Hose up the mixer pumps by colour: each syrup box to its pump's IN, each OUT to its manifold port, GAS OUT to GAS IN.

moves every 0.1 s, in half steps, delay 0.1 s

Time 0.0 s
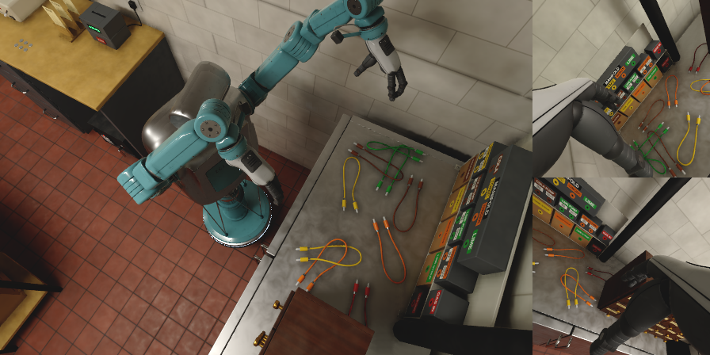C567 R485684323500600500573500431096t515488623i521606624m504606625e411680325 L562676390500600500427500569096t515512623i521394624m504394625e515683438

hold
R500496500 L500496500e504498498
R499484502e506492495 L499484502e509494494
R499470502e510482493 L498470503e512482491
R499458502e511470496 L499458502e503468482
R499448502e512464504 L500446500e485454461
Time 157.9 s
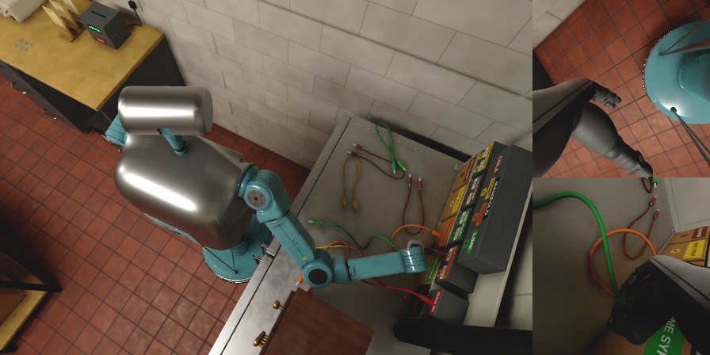C567 R613794289525589461543526587004t518533606i519558608m507545562e524755280 L385906395471566430486425435096t515512623i521394624m504394625e377788394

hold
hold
hold
hold
R501500498
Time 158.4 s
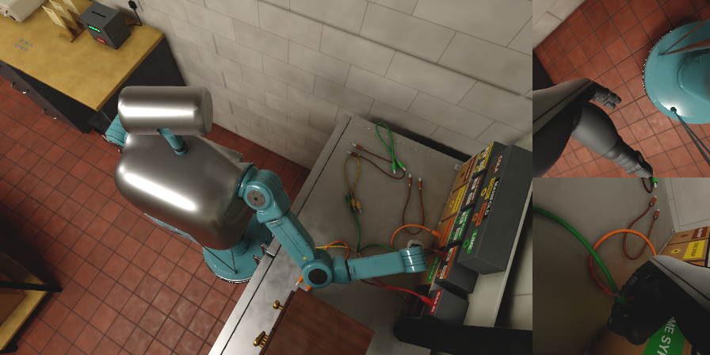C567 R613794289525589461543526587004t518533606i518558608m507545562e524755280 L385906395471566430486425435096t515512623i521394624m504394625e377788394

R509500492498502496500
R518498483496504492500
R519500484
R518500489
R516500492500500500500t501509496i502491496
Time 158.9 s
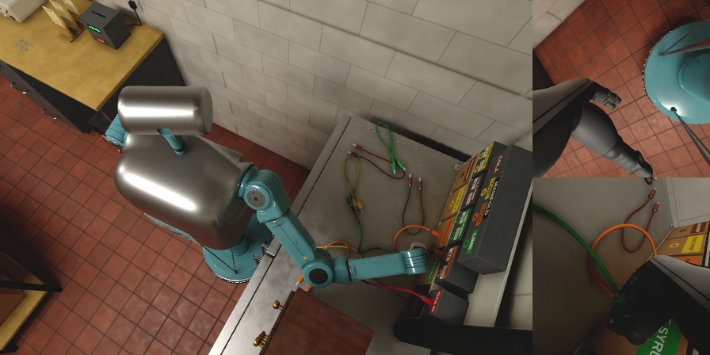C567 R616794286528587459545526585004t518533606i518558608m507545562e525754281 L385906395471566430486425435096t515512623i521394624m504394625e377788394

R515498494t501510495i502490495
R512498494t501512494i502489494
R511498496t502513493i502487492
Rt502515493i503486492
Rt502516492i503485491
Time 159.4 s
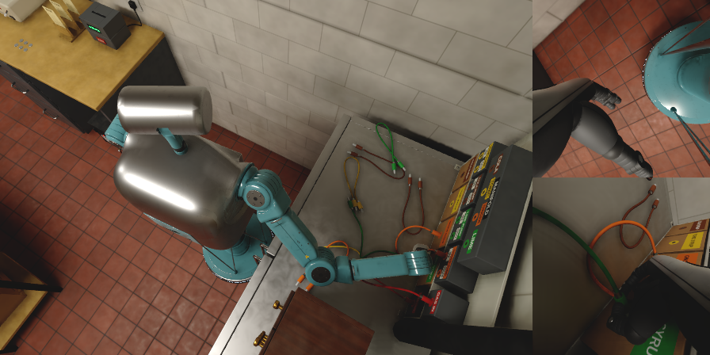C567 R618794285528586459545526585003t518534606i518558608m507546562e526753281 L385906395471566430486425435096t515512623i521394624m504394625e377788394

hold
hold
R510498493t502522487i505479486
R516498489t503524485i506478484
R518496486
R518496486i505477484
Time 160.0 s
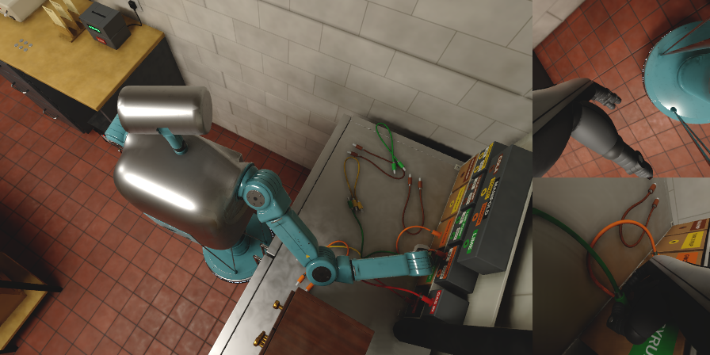C567 R619794284528586459545526585003t518535606i518558608m507546562e528752282 L385906395471566430486425435096t515512623i521394624m504394625e377788394

R521496486
R525496484i505477483
R525496484
R522496484
hold
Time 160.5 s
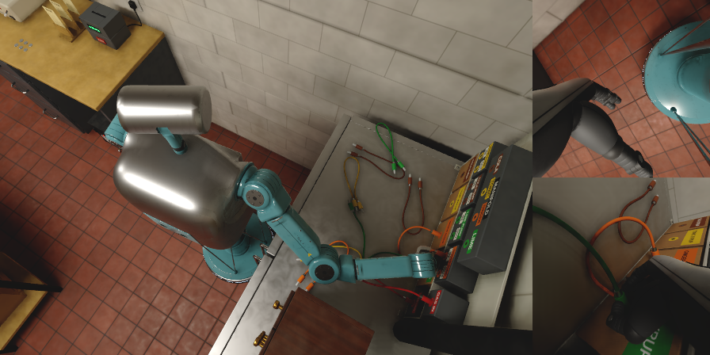C567 R621794283529586458544526586002t519535605i519559608m507546562e529751282 L385906395471566430486425435096t515512623i521394624m504394625e377788394

hold
R510498493502502501500i504477484
R501500498500500500500t500516491i502483489m500499503
R500500500t499503499i500497496m500499506
R498498499t499493502i499508500m500498508
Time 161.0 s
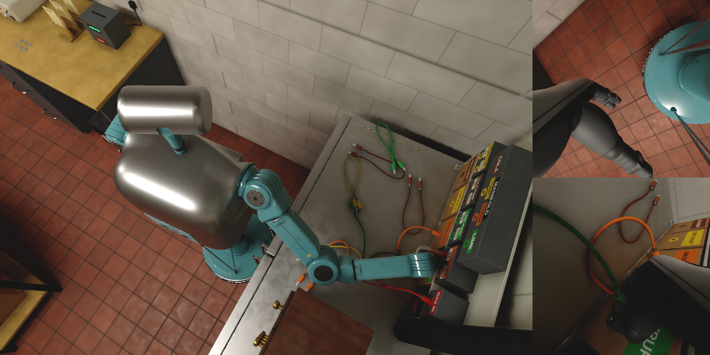C567 R620794283531585458544527586002t519535606i520559608m507545564e528752282 L385906395471566430486425435096t515512623i521394624m504394625e377788394

R486488509t498490502i498509500m500500506
R473476522t499490502i498508500m500500506
R468464529t499496500
R471452531t500500499i499500500
R483462522i500499500
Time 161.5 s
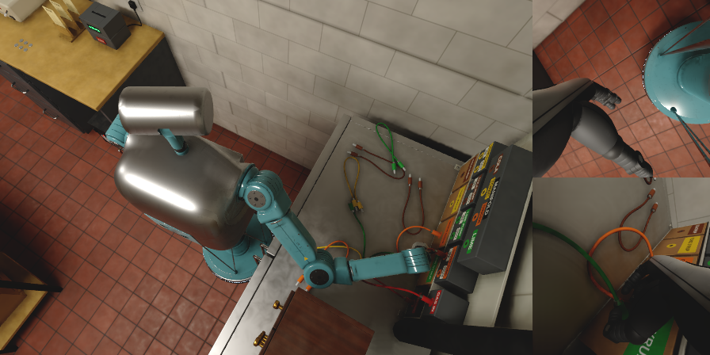C567 R616790287530586458544527585017t517525608i517569607m507544573e524754280 L385906395471566430486425435096t515512623i521394624m504394625e377788394

hold
R500500500
hold
hold
R496498502t500502500i500497500
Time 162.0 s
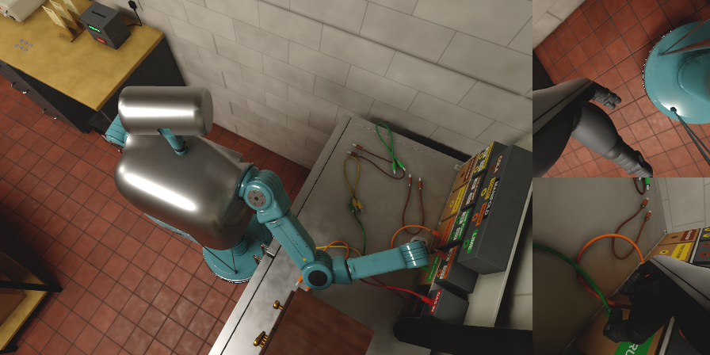C567 R613785290529586458544526586015t517526606i517568608m507544574e524753279 L385906395471566430486425435096t515512623i521394624m504394625e377788394

R495496504t500504500i500495500
R495494504
R492492504t500503500i500495500
R491490506t500502500i500495500
R489486504t500502500i500495500
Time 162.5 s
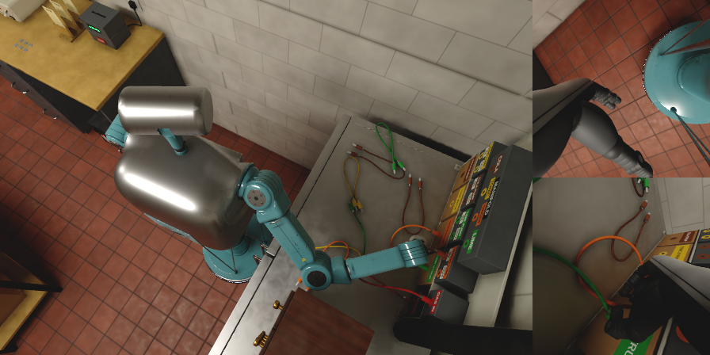C567 R612784291529586458544526586008t517530607i518562608m507544574e523753278 L385906395471566430486425435096t515512623i521394624m504394625e377788394

R488478506t500503500i500495500
R487468508t501503500i501495500
R484450511t501503500i501495500
R484432515500498500500t500504500i500495500
R483418522500492500500i501495500
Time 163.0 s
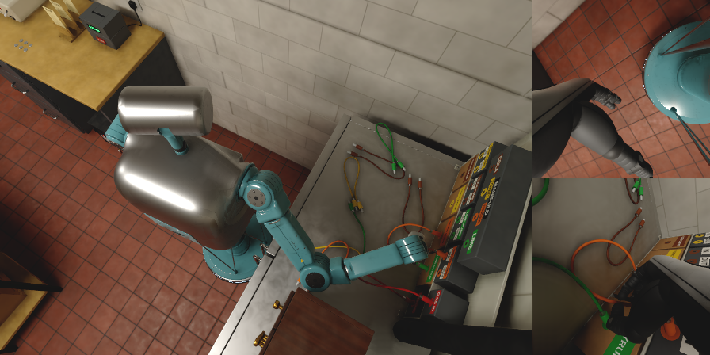C567 R608774293529586458544526586000t518534607i519554608m507544574e523751277 L385906395471566430486425435096t515512623i521394624m504394625e377788394

R483412530500484500500t499503500i500497500
R479418544502474501500t500503500
R477430553500470503500t500504500
R485458536499478502500t500505499
Rt500501499i500499499
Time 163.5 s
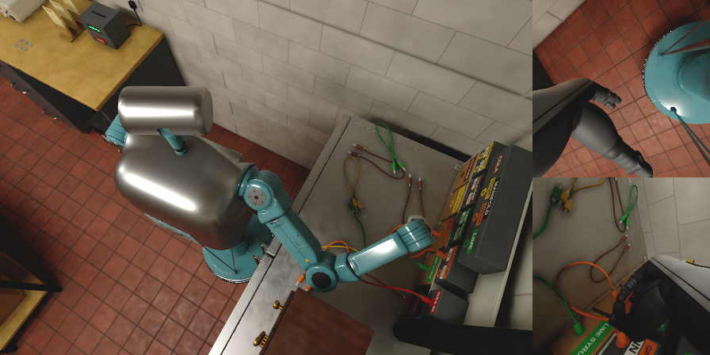C567 R603754303536586465527526593000t517539607i519551608m507544574e529745277 L385906395471566430486425435096t515512623i521394624m504394625e377788394

Rt501502498i501497498m500500498
Rm500500497
Rm500500497
Rt500502499i500498499m500500497
R501498508501492498500t500501499i500500499
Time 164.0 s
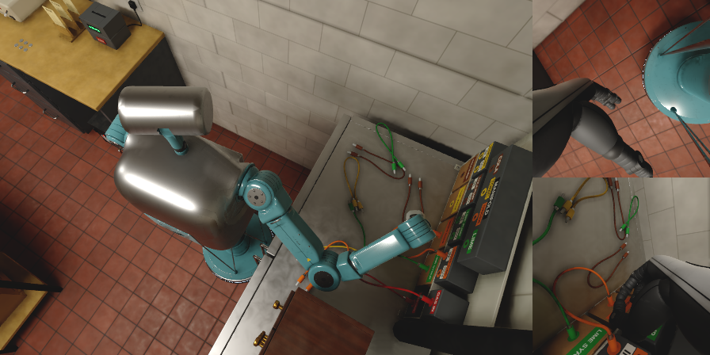C567 R603753304537586465525527593000t518539606i520551608m507544571e529745277 L385906395471566430486425435096t515512623i521394624m504394625e377788394

R500496520504478498500t500496501i499506500m500500501
R497496533504468498500t500491500i498513500m500499503
R497494543505464496500t500489500i498514500m500499504
R497494550505462496500m499500502
R496496555504462498500m499500502
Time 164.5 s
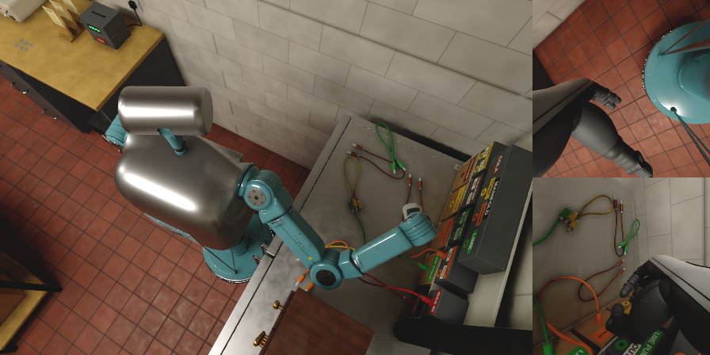C567 R603752314546586480499523597010t518529606i518565607m506543573e531744279 L385906395471566430486425435096t515512623i521394624m504394625e377788394

R495498556506462499500
R495498556506462499500m500500501e516490509
R492500557506464499500e514490508
R489502554506464499500
R486506552506462499500
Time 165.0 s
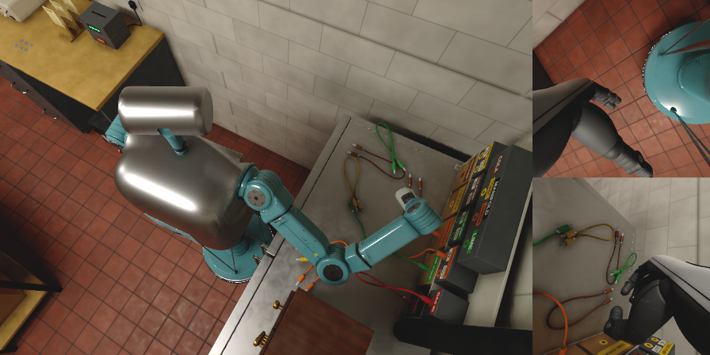C567 R602752328551586499470519593012t518528606i517566607m506543574e535742281 L385906395471566430486425435096t515512623i521394624m504394625e377788394

R485510549506462499500
R483512545507462500500
R480516540507462500500
R476520535506462502500
R473526529506462502500
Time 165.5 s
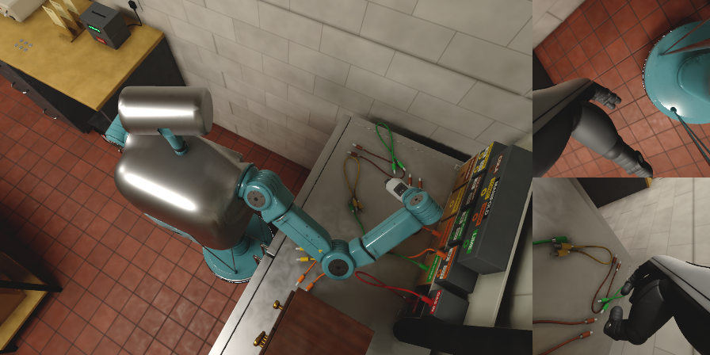C567 R596756342546586523436514576012t518528606i517566607m506543574e538742285 L385906395471566430486425435096t515512623i521394624m504394625e377788394

R469530524504462501500
R468534519503464502500
R465536513505464504500
R464540508505462504500e494508498
R460544503505462504500e494506495
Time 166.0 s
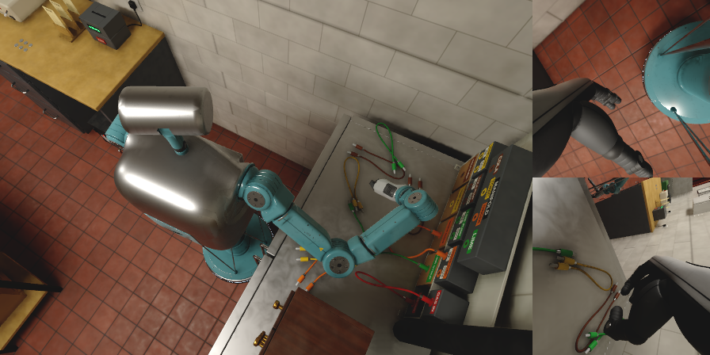C567 R587765348533585541414510550012t518528606i517566607m506543574e538744286 L385906395471566430486425435096t515512623i521394624m504394625e377788394

R458548499505462504500e492506494
R458548496505462504500e493496490
R460550493504464505500e496492489
R461552488502464504500e497492490
R461552488502462504500e502484491
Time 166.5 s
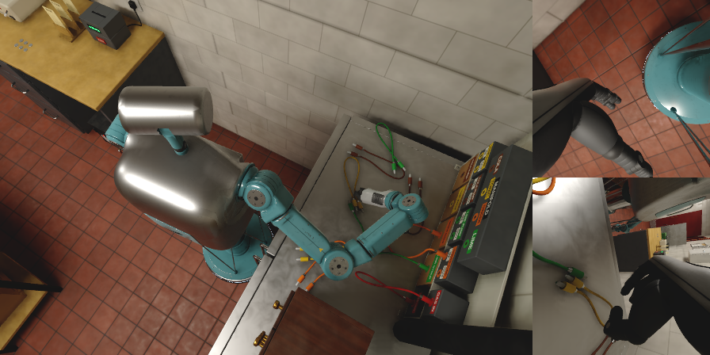C567 R576777347516584552402505521012t518528606i517566607m506543574e536744284 L385906395471566430486425435096t515512623i521394624m504394625e377788394

R464550488502462504500
R468550489504462505500
R473546489501464506500
R480544493501468506500
R489534494500476503500
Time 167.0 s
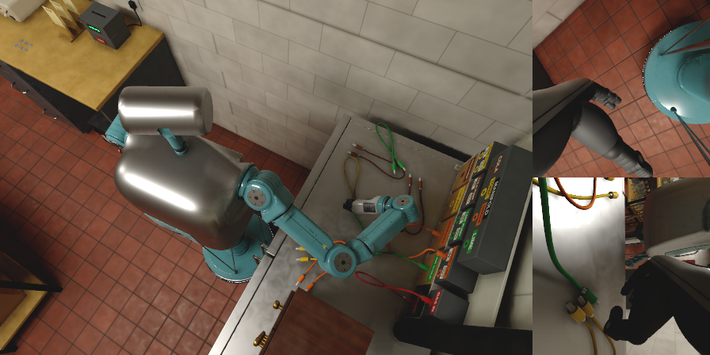C567 R566791344491583555401500484012t518528606i517566607m506543574e538743285 L385906395471566430486425435096t515512623i521394624m504394625e377788394

R495516496500488500500
R498504499
hold
hold
R508512483500508500500
R514524465497514500500
